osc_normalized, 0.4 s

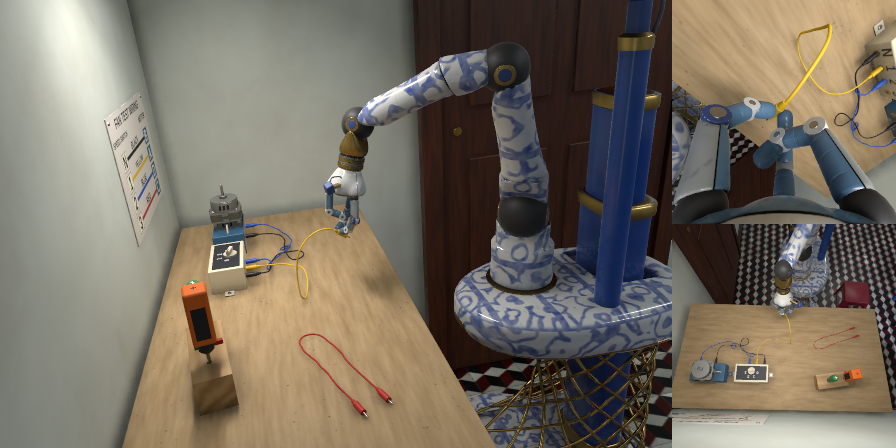R 470 -103 157, 27 3 -96, 38 -92 8, 11, tips 0 -19 138, -18 -10 95, 1 1 142. Base. Camera 613 1056 664, -11 -91 -39, -98 16 -10

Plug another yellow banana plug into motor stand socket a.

[0.138, -0.292, 0.000, -0.334, -0.073, 0.658, 0.82, 0.000, 0.000, 0.000, 0.000, 0.000, 0.000, 0.000, 0.000, 0.000, 0.000, 0.000, 0.000]
